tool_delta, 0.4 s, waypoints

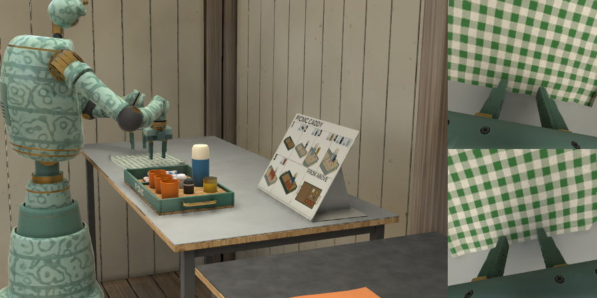R -273 514 2534, -6 99 11, 90 0 44, 44. L -378 514 2746, 5 99 -13, -90 -1 -44, 44. Base. Camera 556, 0 19 98, 100 0 0

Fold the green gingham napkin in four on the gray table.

R495479527500500501500 L495518526500500502501
